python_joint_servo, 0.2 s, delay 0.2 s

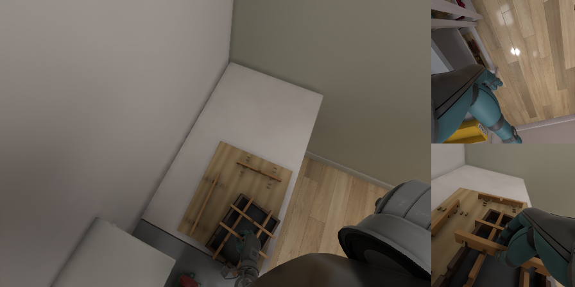R joints -42 7 -50 95 -72 -82 149, 100 -77 101, 35 8 -94, 32 -95 4, 7, tips 15 35 124, 24 56 125, 7 57 125, -10 42 57. L joints -53 16 -68 87 -33 -92 43, -337 128 158, -62 72 -32, -32 13 94, 96, tips 15 12 123, 21 -106 124, 4 -106 125, -13 -107 122. Torso joints 682. Base. Head -35 69. Camera 206 -32 970, 30 -21 -93, -57 -82 0
right.servo_j([-0.730, 0.124, -0.869, 1.662, -1.260, -1.423, 2.603])
right.gripper.move(0.007)
right.move_thumb(0.015, 0.035, 0.124)
right.move_index(0.024, 0.056, 0.125)
right.move_middle(0.007, 0.057, 0.125)
right.move_ring(-0.010, 0.042, 0.057)
left.servo_j([-0.931, 0.281, -1.188, 1.524, -0.576, -1.608, 0.753])
left.gripper.move(0.096)
left.move_thumb(0.015, 0.012, 0.123)
left.move_index(0.021, -0.106, 0.124)
left.move_middle(0.004, -0.106, 0.125)
left.move_ring(-0.013, -0.107, 0.122)
torso.move(0.682)
base.move(0.000, 0.000, 0.000)
head.move(-0.607, 1.197)

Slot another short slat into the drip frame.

right.servo_j([-0.711, 0.098, -0.847, 1.617, -1.234, -1.418, 2.609])
right.gripper.move(0.000)
right.move_thumb(0.015, 0.041, 0.122)
right.move_index(0.023, 0.053, 0.124)
right.move_middle(0.006, 0.054, 0.124)
right.move_ring(-0.010, 0.041, 0.058)
head.move(-0.605, 1.197)
